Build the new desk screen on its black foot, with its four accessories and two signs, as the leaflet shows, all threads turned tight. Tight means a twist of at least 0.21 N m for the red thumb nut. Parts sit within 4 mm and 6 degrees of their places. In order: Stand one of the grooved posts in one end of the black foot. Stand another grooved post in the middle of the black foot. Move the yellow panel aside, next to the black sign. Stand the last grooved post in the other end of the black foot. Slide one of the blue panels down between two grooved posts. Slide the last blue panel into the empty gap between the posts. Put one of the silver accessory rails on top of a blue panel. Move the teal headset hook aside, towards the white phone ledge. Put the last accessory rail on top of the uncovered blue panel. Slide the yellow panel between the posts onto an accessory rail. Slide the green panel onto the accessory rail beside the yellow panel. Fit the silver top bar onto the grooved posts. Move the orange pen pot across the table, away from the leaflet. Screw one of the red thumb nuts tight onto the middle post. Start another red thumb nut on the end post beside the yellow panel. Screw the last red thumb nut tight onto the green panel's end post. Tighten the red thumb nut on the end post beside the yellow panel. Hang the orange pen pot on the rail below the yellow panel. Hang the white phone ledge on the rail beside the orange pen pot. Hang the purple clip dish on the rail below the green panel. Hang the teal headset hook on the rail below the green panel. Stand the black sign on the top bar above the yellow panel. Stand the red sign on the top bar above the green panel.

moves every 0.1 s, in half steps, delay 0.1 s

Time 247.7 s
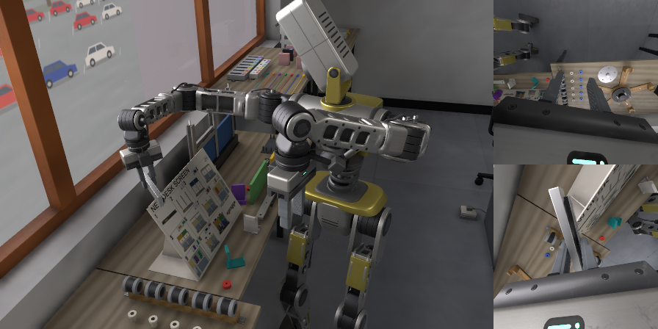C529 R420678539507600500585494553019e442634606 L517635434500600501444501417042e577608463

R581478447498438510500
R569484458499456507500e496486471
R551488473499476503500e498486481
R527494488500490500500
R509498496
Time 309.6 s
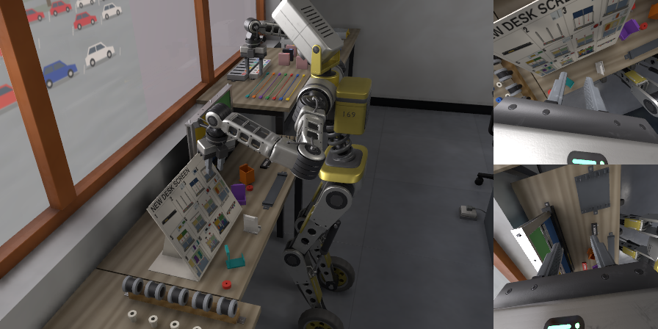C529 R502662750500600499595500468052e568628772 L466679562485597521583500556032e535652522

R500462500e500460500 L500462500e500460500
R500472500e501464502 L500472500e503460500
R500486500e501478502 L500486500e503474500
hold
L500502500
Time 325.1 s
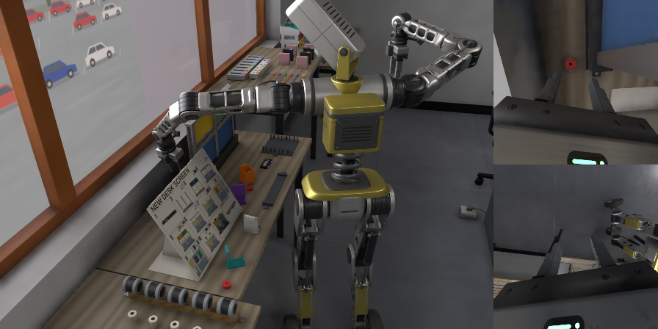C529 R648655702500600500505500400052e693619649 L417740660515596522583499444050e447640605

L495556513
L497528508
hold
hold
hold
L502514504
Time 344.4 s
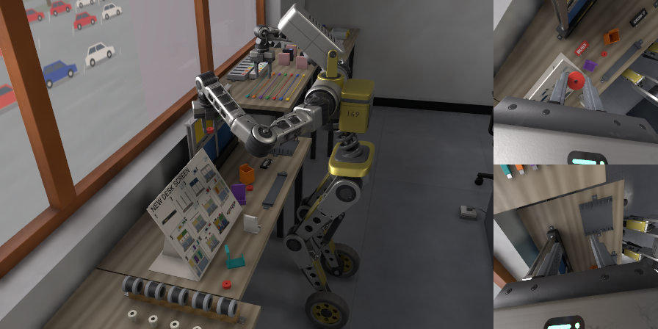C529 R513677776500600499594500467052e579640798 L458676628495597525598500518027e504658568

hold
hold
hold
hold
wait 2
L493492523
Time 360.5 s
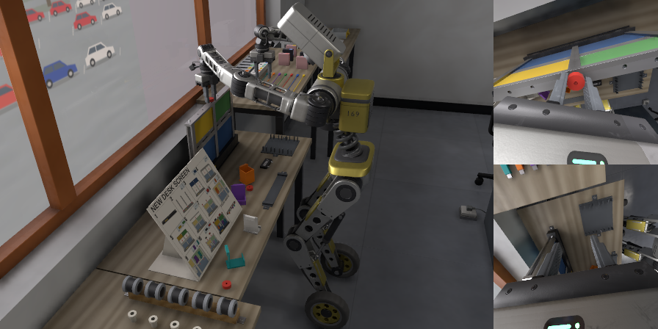C529 R513677776500600499594500467052e579640798 L453680714500600500572500569028e490641654

L500500500500500500510
hold
hold
hold
L500500500500492500500
L500500500500450500500
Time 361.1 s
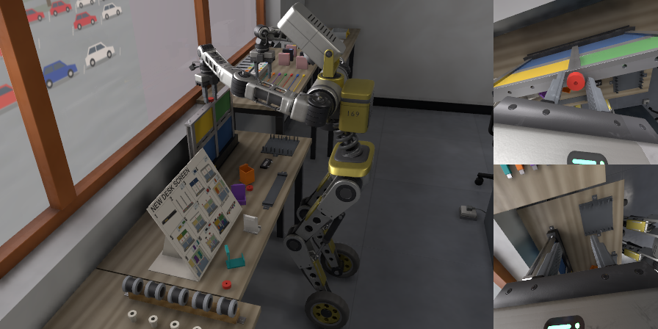C529 R513677776500600499594500467052e579640798 L453680714500600500572500569038e490641654

L500500500500406500500
L500500500500388500500
L500500500500384500500
L500500500500382500500
L500500500500382500500
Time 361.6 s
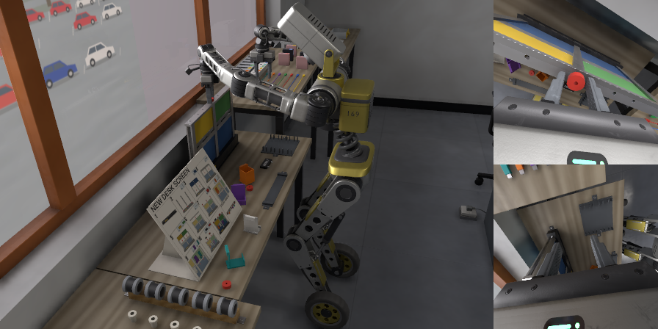C529 R513677776500600499594500467052e579640798 L453680714500600500501500600038e490641654

L500500500500382500500
L500500500500382500500
L500498500500384500500
L500498500500384500500
L500500500500382500500
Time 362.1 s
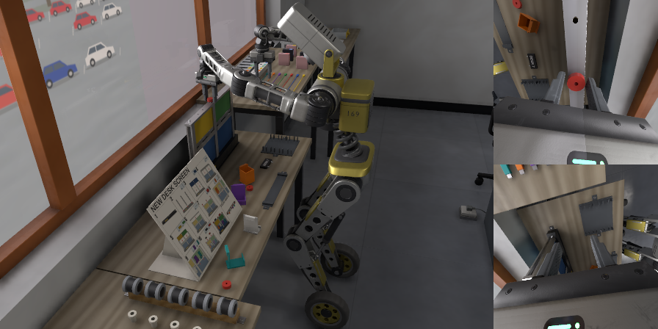C529 R513677776500600499594500467052e579640798 L453680714500600500411500546038e490640654

L500500500500382500500
L500500500500382500500
L500500500500382500500
L500500500500384500500
L500500500500384500500
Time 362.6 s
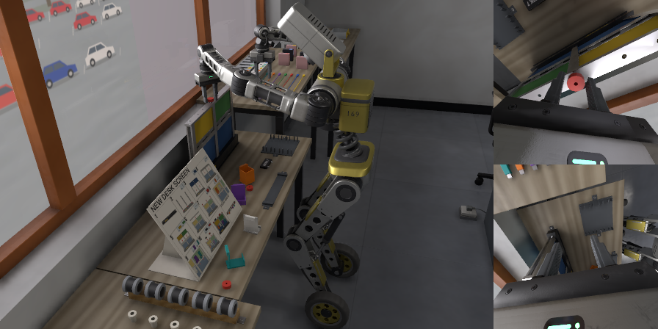C529 R513677776500600499594500467052e579640798 L453680714500600500420500440038e491640654

L500500500500382500500
L500500500498382501500
L500500500498384501500
L500500500500384500500
L499500498500382500500
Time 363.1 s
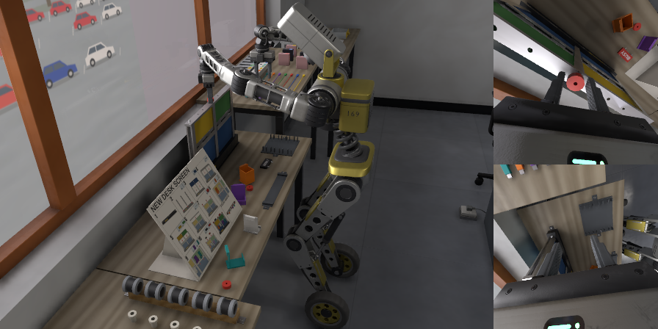C529 R513677776500600499594500467052e579640798 L453680714500600500517500401038e491639654

L499500498500382500500
L500500500500382500500
L500500500500382500500
L500500500500384500500e504490501
L503500501500392500500
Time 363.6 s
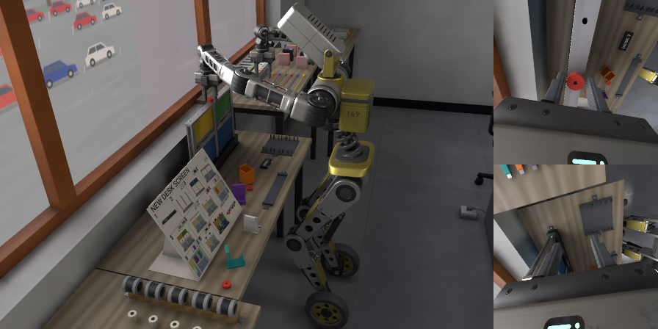C529 R513677776500600499594500467052e579640798 L452680713500600500596500471038e491639654

L500500500500432500500
L500500500500476500500
hold
L500500500500500500500
L500500500500500500482
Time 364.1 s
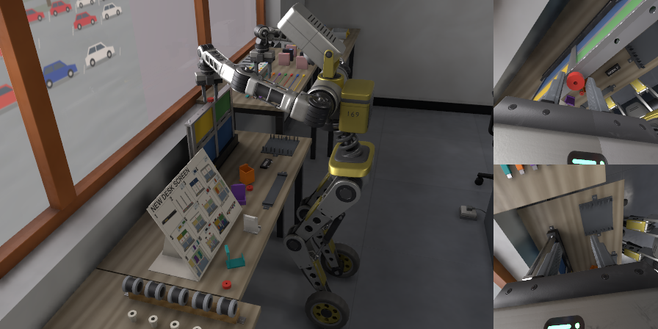C529 R513677776500600499594500467052e579640798 L453680714500600500597500523038e491637654

hold
hold
hold
L500500500500508500500
L500500500500550500500
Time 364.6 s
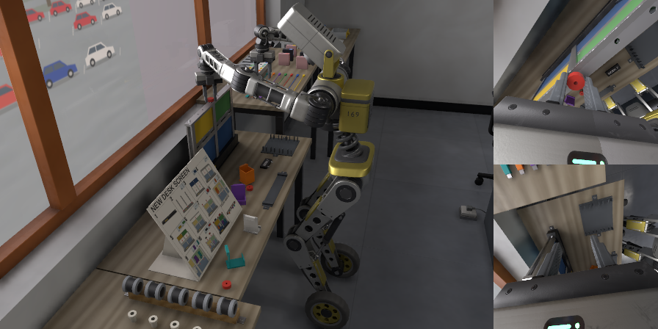C529 R513677776500600499594500467052e579640798 L453680714500600500597500523029e491637654

L500500500500594500500
L500500500500612500500
L502500499500616500500
L502500499499618498500
L500500500499618498500
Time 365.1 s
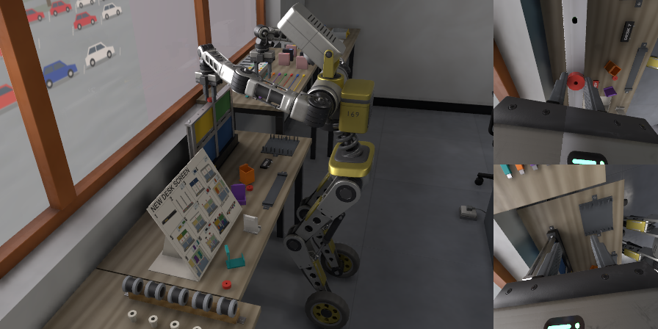C529 R513677776500600499594500467052e579640798 L453680713500600500578500437029e491638654

L500500500499618498500
L502500499500618500500
L502500499500616500500
L502500499499616498500
L500500500499618498500
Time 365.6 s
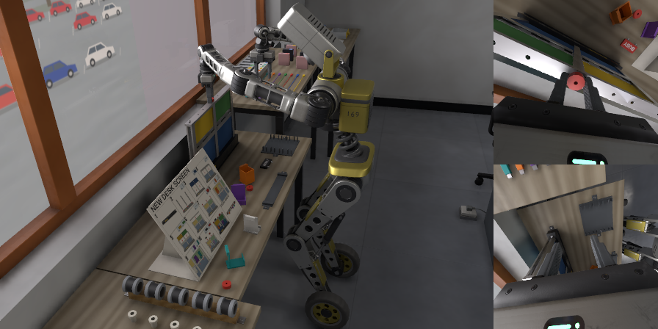C529 R513677776500600499594500467052e579640798 L453680714500600500479500402029e491639654

L500500500500618500500
L502500499500618500500
L502500499500618500500
L500500500500616500500
L499500498499616498500
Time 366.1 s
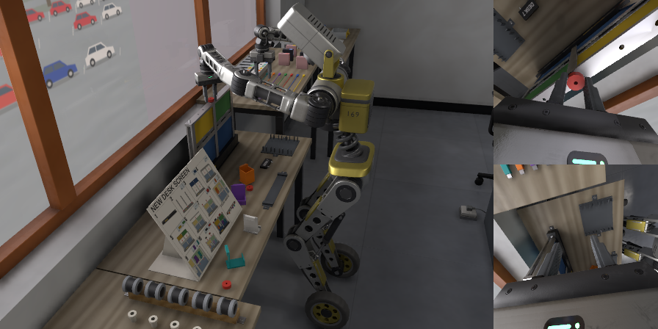C529 R513677776500600499594500467052e579640798 L453680714500600500403500475029e491640654

L500500500499618498500
L502500499500618500500
L502500499500618500500
L499500498499618498500
L500500500499618498500
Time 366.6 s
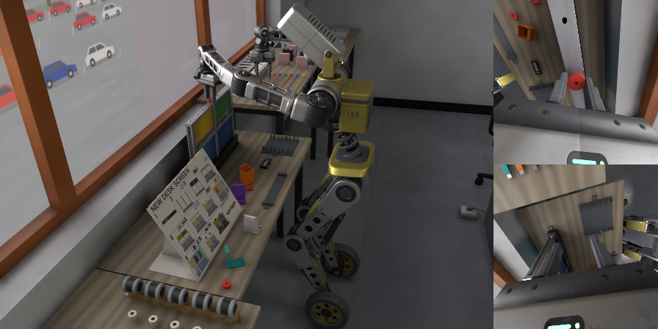C529 R513677776500600499594500467052e579640798 L453680714500600500434500575029e490640654

L500500500500616500500
L502500499500616500500
L500500500499618498500
L500500500499618498500
L502500499500610500500
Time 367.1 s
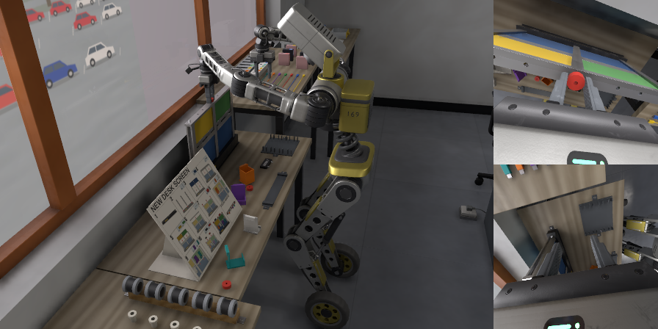C529 R513677776500600499594500467052e579640798 L452680714500600500538500593029e490641654

L502500499500568500500
L500500500500524500500
hold
hold
L500500500500500500510
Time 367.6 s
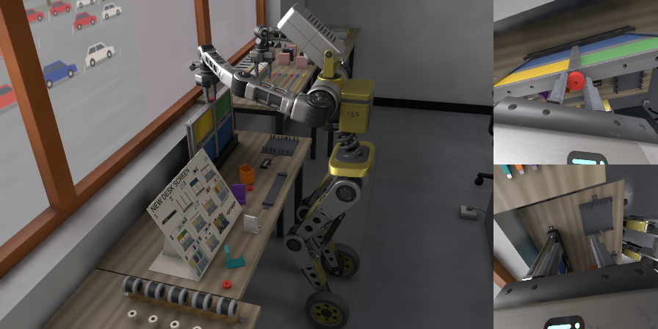C529 R513677776500600499594500467052e579640798 L453680714500600500572500569029e490641654

L500500500500500500509
L500500500500492500500
L500500500500450500500
L500500500500406500500
L500500500500388500500
